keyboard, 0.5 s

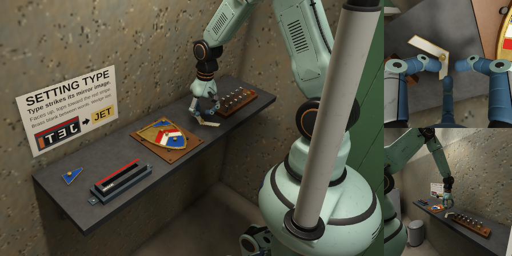R 87 641 949, 0 100 -1, -99 0 12, 24, tips 0 -20 133, 17 10 133, -18 10 133. Base. Camera 691, 5 60 80, 100 -8 0

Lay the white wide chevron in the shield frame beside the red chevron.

> d7 f18 w2 j1 x1
